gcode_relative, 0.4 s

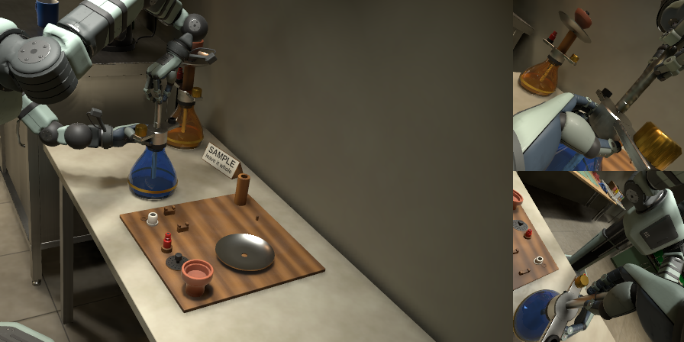R 464 -241 274, 0 2 -100, -92 39 0, 10, tips 12 26 105, 20 45 106, 4 53 105, -8 36 47. L 469 -234 156, -1 -100 0, -100 1 -1, 50, tips 13 -6 104, 18 -69 106, 4 -69 105, -10 -67 102. Base. Camera -751 -937 834, 84 28 -46, 39 -91 15

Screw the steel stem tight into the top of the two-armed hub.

T1 G91 G1 X0.0 Y0.3 Z-0.2 A0.0 B0.0 C0.0 S19.4
T1 M100 (thumb) 0.7 -7.0 0.1
T1 M100 (index) 0.3 8.6 0.2
T1 M100 (middle) -0.1 6.7 0.2
T1 M100 (ring) 0.0 -1.1 2.0
T2 G91 G1 X0.2 Y0.3 Z0.0 A0.0 B0.0 C0.0 S35.2
